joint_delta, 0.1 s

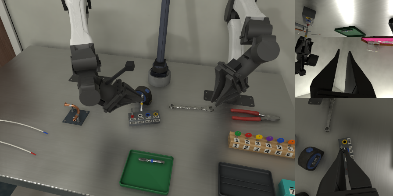R joints 27 8 119 46 42 100, 271 -20 115, -26 70 -66, 94 34 0, 7. L joints -7 -46 141 46 47 -38, 259 226 135, 54 -63 -56, 75 66 -2, 18. Camera 859 136 621, -75 -17 -64, -22 98 0

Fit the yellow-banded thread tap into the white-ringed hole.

R494498517485500501493
